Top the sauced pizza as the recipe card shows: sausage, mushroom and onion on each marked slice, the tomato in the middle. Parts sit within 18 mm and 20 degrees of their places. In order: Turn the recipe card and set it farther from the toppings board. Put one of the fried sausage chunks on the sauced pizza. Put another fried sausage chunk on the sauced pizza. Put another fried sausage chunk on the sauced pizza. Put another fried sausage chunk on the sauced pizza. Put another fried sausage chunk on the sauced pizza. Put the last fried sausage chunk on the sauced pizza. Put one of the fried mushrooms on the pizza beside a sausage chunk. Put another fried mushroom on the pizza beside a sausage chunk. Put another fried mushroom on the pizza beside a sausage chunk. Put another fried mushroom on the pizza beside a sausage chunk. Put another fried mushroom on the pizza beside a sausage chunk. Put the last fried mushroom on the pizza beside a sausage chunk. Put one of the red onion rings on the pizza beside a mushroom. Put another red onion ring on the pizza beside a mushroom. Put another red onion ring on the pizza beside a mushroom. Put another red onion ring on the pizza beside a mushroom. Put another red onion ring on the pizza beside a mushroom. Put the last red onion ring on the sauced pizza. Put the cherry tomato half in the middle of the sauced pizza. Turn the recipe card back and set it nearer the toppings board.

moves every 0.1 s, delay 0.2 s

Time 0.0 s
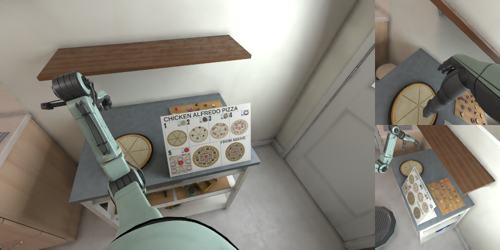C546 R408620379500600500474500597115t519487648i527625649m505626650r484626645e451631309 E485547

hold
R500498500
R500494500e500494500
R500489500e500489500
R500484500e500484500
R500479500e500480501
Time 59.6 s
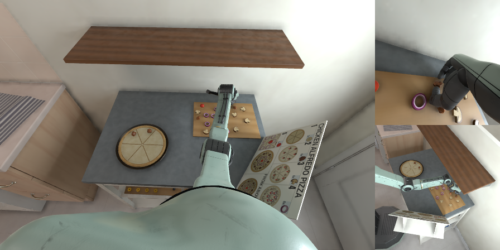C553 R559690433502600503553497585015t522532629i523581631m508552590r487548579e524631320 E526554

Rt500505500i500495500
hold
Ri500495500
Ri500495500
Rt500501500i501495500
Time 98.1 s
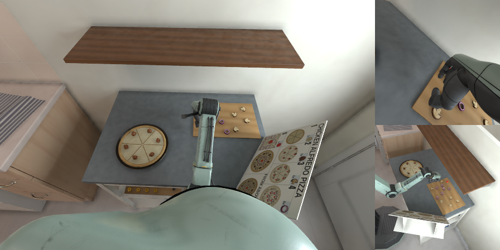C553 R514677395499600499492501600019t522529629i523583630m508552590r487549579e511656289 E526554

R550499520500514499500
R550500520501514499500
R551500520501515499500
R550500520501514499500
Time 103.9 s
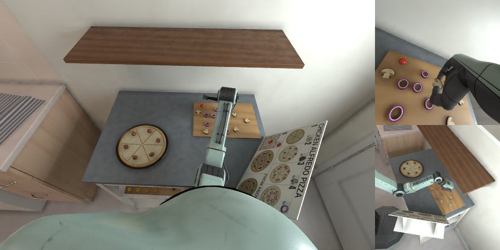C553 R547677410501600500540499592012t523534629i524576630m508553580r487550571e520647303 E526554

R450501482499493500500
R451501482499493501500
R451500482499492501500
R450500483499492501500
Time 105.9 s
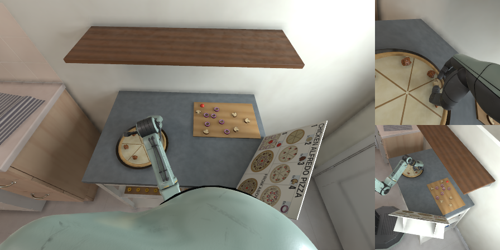C553 R455686377500600500495500600012t524535628i523577631m508553580r487550571e493660274 E526554

R501503500t500499500i500501500
R500501500
Rt500499500i500501500
Rt500498500i500501500
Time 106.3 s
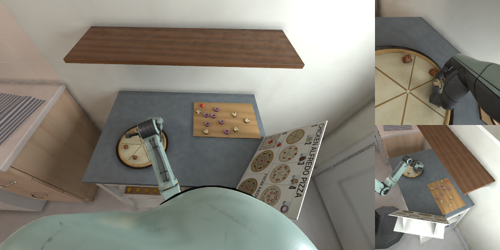C553 R455688377500600500495500600013t524534629i523578632m508553580r487550571e494661273 E526554

Rt500496501i499503500
Rt500497500m500500501
R500499500t499500500i500502499m500499505r500499504
R500495500m500500507r500499506
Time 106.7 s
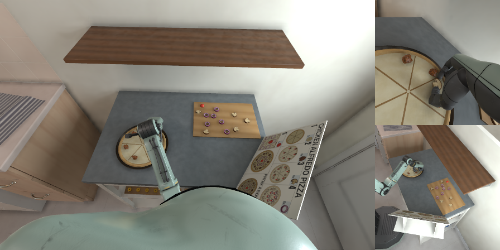C553 R455688377500600500495500600017t524531629i523580632m508553580r487550571e494661273 E526554

R501490500m500500507r500499506
R503483500r500500504
R507478502500499500500t500498500i500502500m500500503r500500503
R520479506
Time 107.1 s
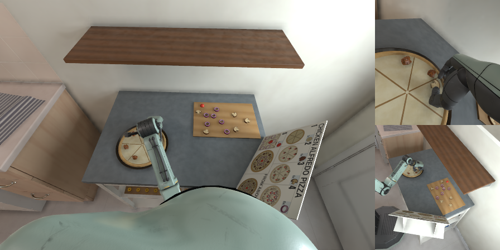C553 R455685377500600500495500600017t523531629i523581631m508553587r487549577e493660274 E526554

R535485511499498500500
R545491514
R549496515500498500500
R550498515500497500500
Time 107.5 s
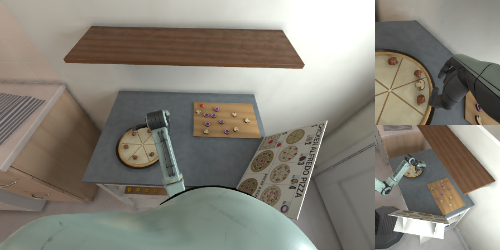C553 R466677380500600500492500600019t523530629i523583631m508553589r487549580e495660277 E526554

R550499514
R550500514500498499500
R549500515501498499500
R549500515500498500500
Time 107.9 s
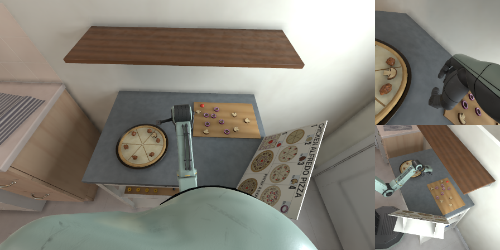C553 R488677387499600499489501599019t523530629i523583631m508553589r487549580e502659281 E526554

R550500515500498500500
R550500515501498499500
R550500515501498499500
R550500514500498500500
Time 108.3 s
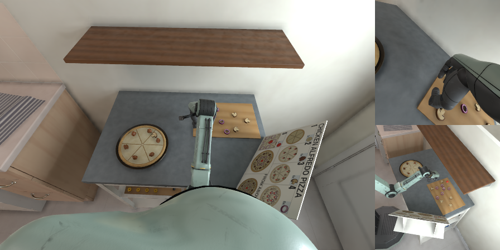C553 R511677394499600499485500599019t523530629i523583631m508553589r487549580e509657287 E526554

R550500515500498500500
R550500515500498499500
R549499515500498499500
R549499515501498500500
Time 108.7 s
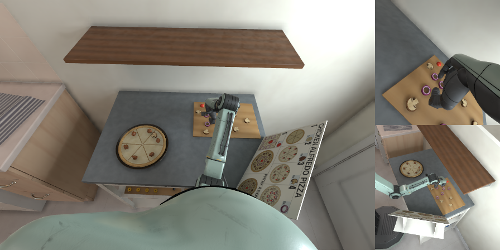C553 R533677400499600499482500598019t523530629i523583631m508553589r487549580e519652294 E526554

R549500514501498500500
R547501513501498499500
R544501513501498499500
R536502511
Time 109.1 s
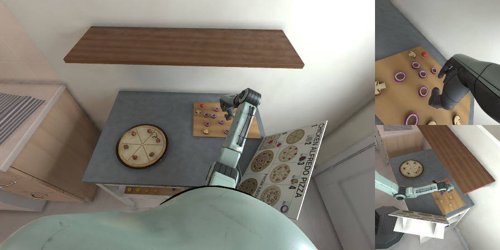C553 R555677407499600499478500598019t523530629i523583631m508553589r487549580e530645303 E526554

R528504508500499500500
R518506505
R510505503
R503503501501500499500
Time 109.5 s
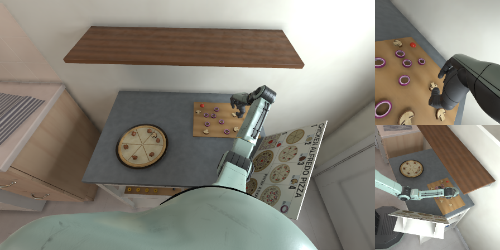C553 R570679411499600499476501597019t523530629i523583631m508553589r487549580e540636309 E526554

hold
hold
hold
R499509503502500500500
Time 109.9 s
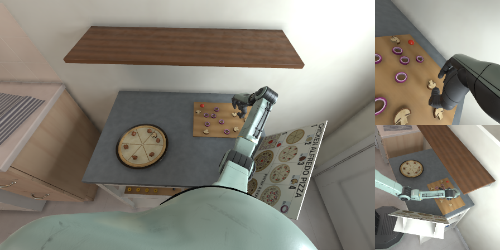C553 R571680412500600500475500597019t523530629i523583631m508553589r487549580e541635310 E526554

R498518505503500501500
R498521504502500501500
R499519502
R500514500
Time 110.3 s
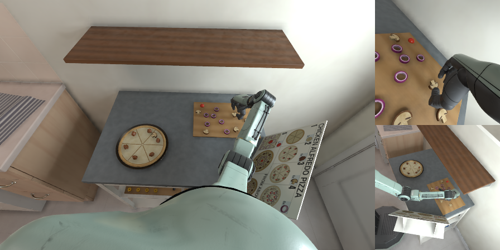C553 R571684413499600502476498597019t523530629i523583631m508553590r487549580e541635309 E526554

R500508500
R500503500
hold
Rt500502500i500498500
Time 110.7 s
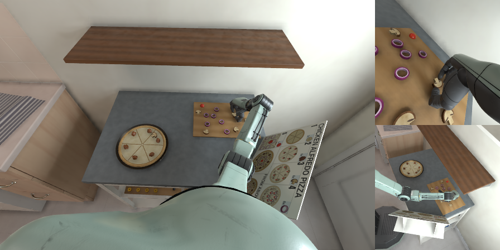C553 R570690413499600503475497597019t523529629i523583630m508553590r487549580e541636309 E526554

Rt499505500i500495500
hold
Ri501495500
Rt500502500i500495500
Rt501497500i500499500
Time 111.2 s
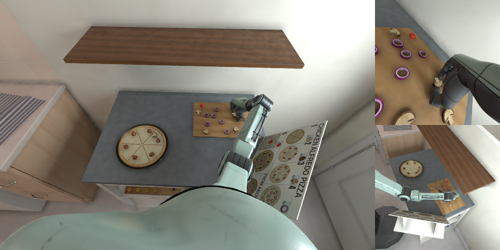C553 R570690413499600503476497597014t522533628i523579630m508553589r487549580e541636309 E526554

Rt501499499i500499499m500500498r500500499
Rt500500499i500499499m500499496r500500496
Rt500502499i500497499
R500497500t500502500m500500496r500500496
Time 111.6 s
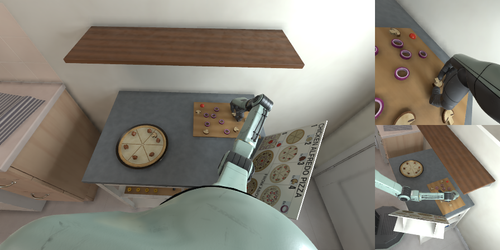C553 R570690413499600503476497597014t522532628i523577630m508553589r487549580e541636309 E526554

R500493500m500500496r500500497
R500487500t500502500m500500496r500500497
R500483500i500497499m500500497r500501497
R500482500m500501498
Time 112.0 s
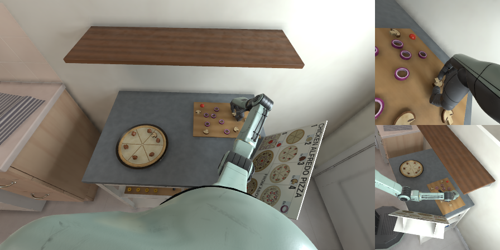C553 R570689413499600503476497597012t522534628i523576630m508552584r487549574e540636309 E526554

R500484501
R500490501
hold
hold
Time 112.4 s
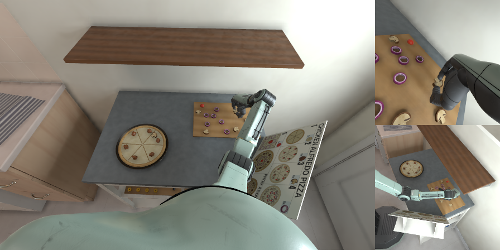C553 R570682413499600503476497597011t522534628i523576630m508553580r487550572e541635309 E526554

R497497499498500500500
R493493497497500499500
R485492493498499499500
R476494487
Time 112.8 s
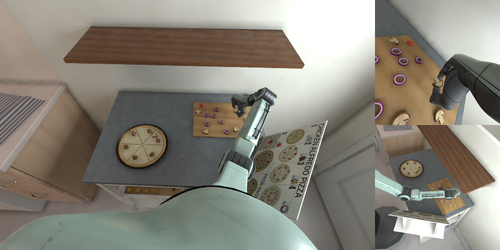C553 R570680413499600502476498597011t522534628i523576630m508553580r487550572e541635310 E526554

R467495482499499500500
R459497478499498500500
R454499476
R452500475500498501500
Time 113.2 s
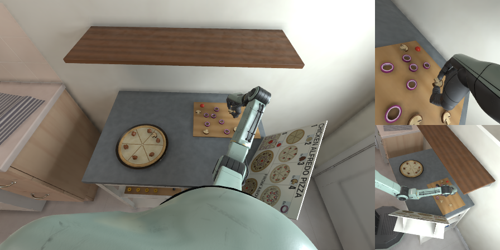C553 R560677408500600500474500597011t522534628i523576630m508553580r487550572e535641306 E526554

R452500475
R451500474499498500500
R451501474
R452501475499498501500
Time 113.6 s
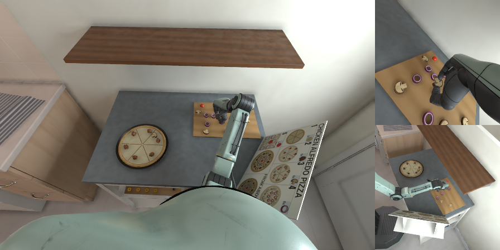C553 R539677397500600501472499596011t522534628i523576630m508553580r487550572e523651294 E526554

R451500475499498501500
R451501475499498501500
R452501475499498501500
R452500474499498501500
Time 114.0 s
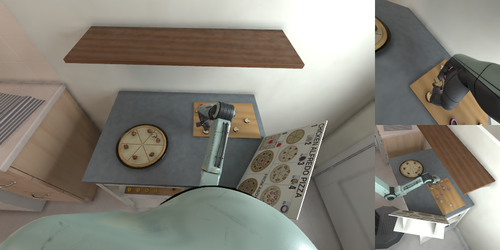C553 R518677386501600500470500595011t522534628i523576630m508553580r487550572e514658283 E526554

R452500474500498501500
R452500475500498500500
R452500475499498500500
R452501475499498501500
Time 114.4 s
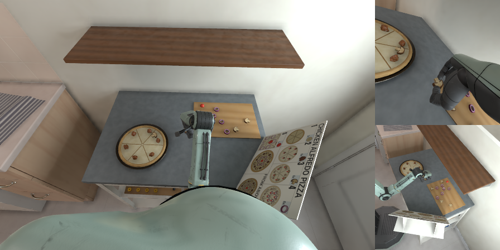C553 R496677374500600500467500594011t522534628i523576630m508553580r487550572e506661272 E526554

R453502476500498501500
R455504476500498501500
R462508479
R470513484499499501500
